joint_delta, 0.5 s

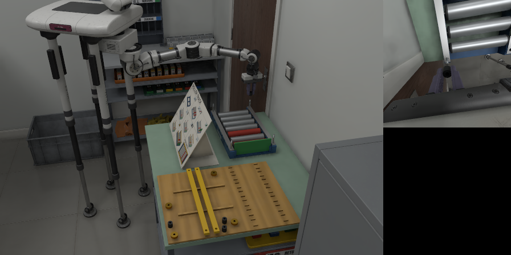R joints -43 97 96 50 -100 -90 48, 887 208 156, 0 -1 -100, -81 -58 1, 19. Torso joints 674. Base. Camera 1233 -1735 1169, -29 79 -54, 94 34 -2

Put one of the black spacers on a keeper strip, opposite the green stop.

R498486502504509511498492 B500500500
